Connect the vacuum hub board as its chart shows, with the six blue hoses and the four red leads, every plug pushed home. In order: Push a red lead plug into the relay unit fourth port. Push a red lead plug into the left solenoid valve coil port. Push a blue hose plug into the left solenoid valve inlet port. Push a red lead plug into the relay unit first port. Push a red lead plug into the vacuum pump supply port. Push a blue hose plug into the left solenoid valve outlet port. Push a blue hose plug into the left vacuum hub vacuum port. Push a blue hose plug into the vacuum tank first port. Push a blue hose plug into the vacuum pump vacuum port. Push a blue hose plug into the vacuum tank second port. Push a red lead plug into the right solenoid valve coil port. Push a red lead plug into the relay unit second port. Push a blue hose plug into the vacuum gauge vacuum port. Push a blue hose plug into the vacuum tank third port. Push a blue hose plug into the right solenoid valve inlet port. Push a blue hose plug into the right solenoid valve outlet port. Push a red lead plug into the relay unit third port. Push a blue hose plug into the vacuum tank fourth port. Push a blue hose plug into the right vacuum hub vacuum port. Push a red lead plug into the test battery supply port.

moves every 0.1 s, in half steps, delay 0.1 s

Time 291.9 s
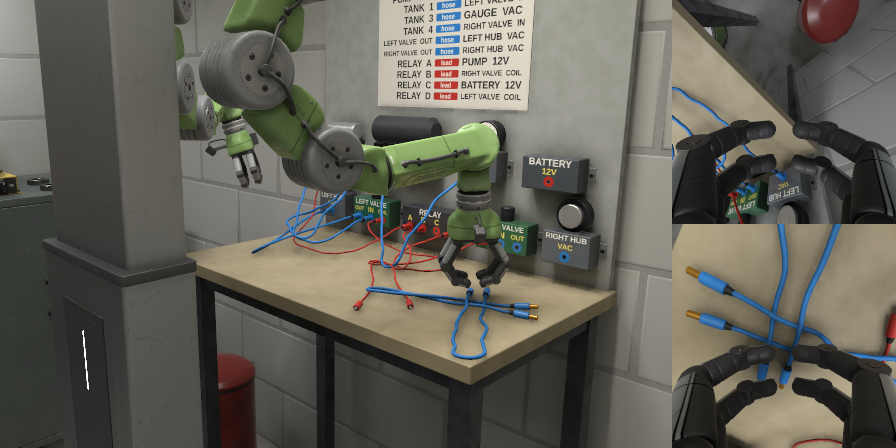C512 R568587527506600507400506506015t519485631i518515631m482515631r482485630e500524480 L447563664529596502492500600014t519515630i518485630m482485630r482515630e425514587

R491526505476536513500
R494530503483526510500 L500498498
R498530498493512505500
R497520496
hold
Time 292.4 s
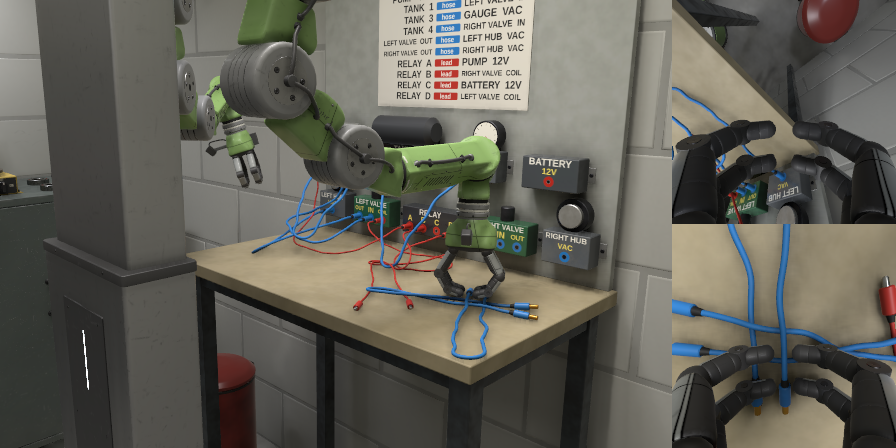C512 R566594528498599489404501528015t519484631i518515631m482516631r482485630e507523486 L448563665529596502492500600014t519515630i518485630m482485630r482515630e425514587

hold
Rr500499502
hold
R502502498
Rr500498502
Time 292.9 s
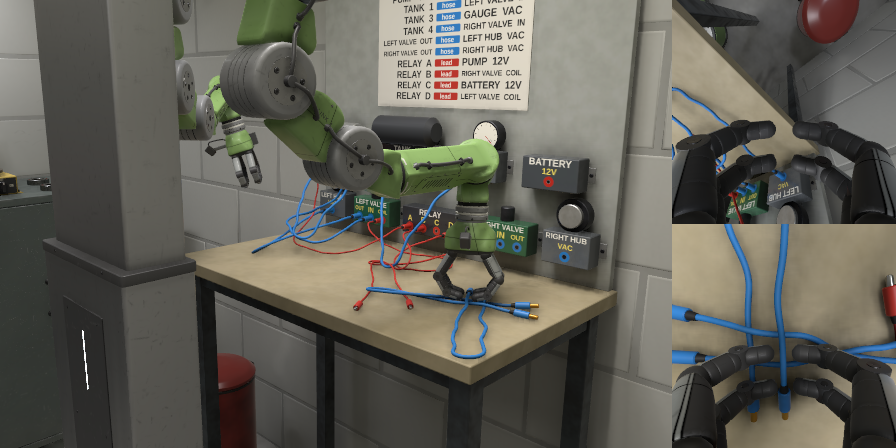C512 R566595528498599490404501529015t519484631i518515631m482516631r482485630e507524486 L447563665529596502492500600014t519515630i518485630m482485630r482515630e425514587

hold
Rt500503500i500497500m500497499r500501501
R500504500t500505500i500495500m500495500r500504501
Rt500505500i500495500m500495500
R500504500t500504500i500495500m500495500r500504501
